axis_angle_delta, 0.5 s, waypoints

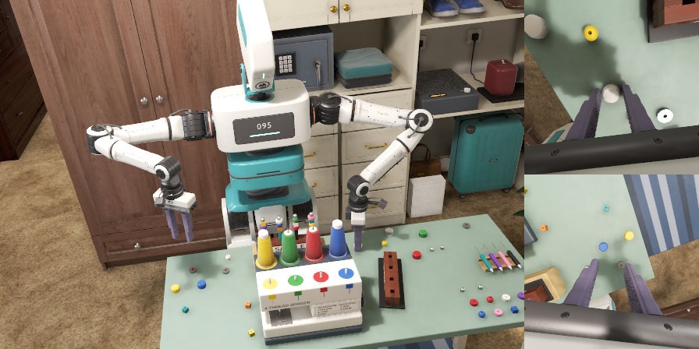R 336 -312 232, 0 0 -100, -50 -86 0, 44. L 251 296 15, 0 0 -100, 96 -27 0, 38. Base. Camera 1663 -105 1270, -84 5 -54, 11 99 -9

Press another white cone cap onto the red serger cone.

right position: 0.0 0.0 0.0
left position: 0.2 -0.2 2.6; gripper: 2.0
